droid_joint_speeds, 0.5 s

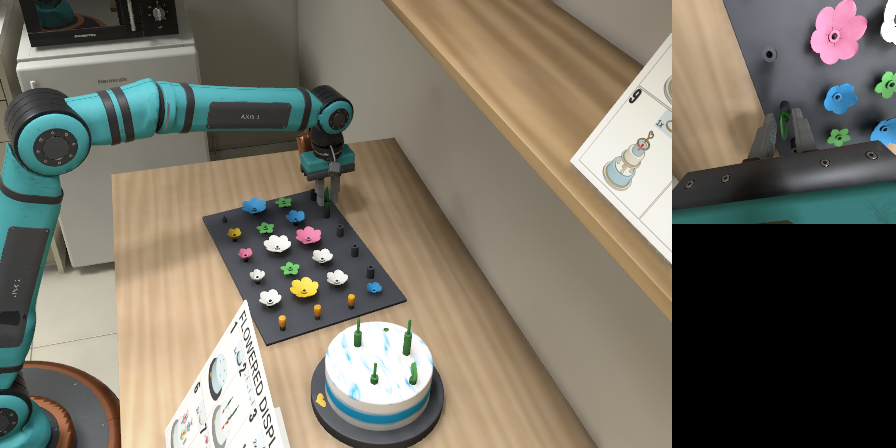R joints -26 19 86 0 75 -83, 762 341 60, 0 0 -100, -94 -33 0, 22. Camera 670 -948 982, 7 79 -61, 100 -8 1

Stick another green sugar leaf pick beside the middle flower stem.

[0.00, 0.00, 0.00, 0.00, 0.00, 0.00, 0.83]
